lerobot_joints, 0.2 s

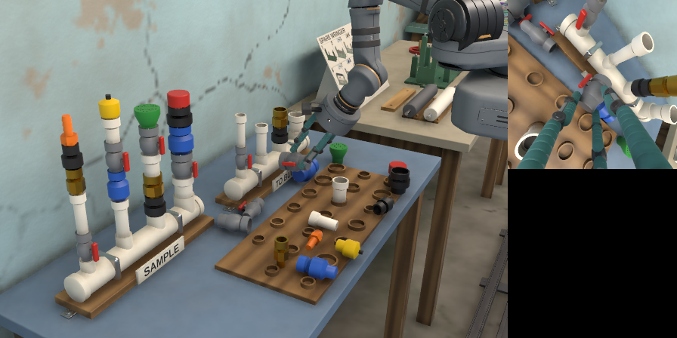R joints -48 81 71 121 -8 -52 92, 555 -38 869, 55 -4 -83, 84 1 55, 49. Torso joints 911. Base. Camera -55 1245 1504, 46 -78 -43, -86 -51 0
{"j1.pos": -48.4, "j2.pos": 80.6, "j3.pos": 70.6, "j4.pos": 121.2, "j5.pos": -8.2, "j6.pos": -51.5, "j7.pos": 91.6, "grip.pos": 38, "t1.pos": 910.8, "forward.pos": 0.0, "left.pos": 0.0, "turn_left.pos": 0.0}

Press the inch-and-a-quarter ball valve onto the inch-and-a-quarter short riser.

{"j1.pos": -43.8, "j2.pos": 81.9, "j3.pos": 68.4, "j4.pos": 123.4, "j5.pos": -14.3, "j6.pos": -51.2, "j7.pos": 93.3, "grip.pos": 35, "t1.pos": 910.9, "forward.pos": 0.0, "left.pos": 0.1, "turn_left.pos": 0.0}
